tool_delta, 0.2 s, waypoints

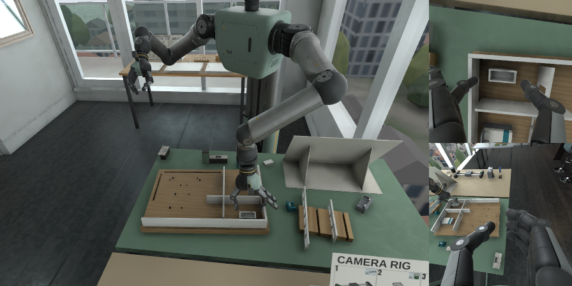R -343 450 1032, 4 53 -85, -100 0 -4, 19, tips 0 -19 145, 23 18 147, 0 18 147, -23 17 147. L 109 773 633, 5 96 -27, -100 6 4, 76, tips 0 46 145, 23 -101 130, 0 -49 146, -23 -103 129. Base. Camera 868, -2 59 81, 100 3 0

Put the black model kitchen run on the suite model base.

R500501500t500500500i500500500m500500500r500500500 L501500498500500500496t500500500i500499499m500504500r500500500 B500500500
